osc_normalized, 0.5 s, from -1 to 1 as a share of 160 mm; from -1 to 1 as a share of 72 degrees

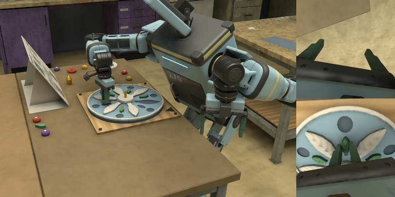R 409 -219 57, 0 0 -100, -7 -100 0, 21. L 422 496 243, 0 0 -100, -69 72 0, 110. Base. Camera 1188 1075 835, -56 -69 -46, -78 62 1

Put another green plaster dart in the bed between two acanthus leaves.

[0.000, 0.001, -0.075, 0.000, 0.000, 0.000, 0.71, 0.000, 0.000, 0.000, 0.000, 0.000, 0.000, -1.00, 0.000, 0.000, 0.000]
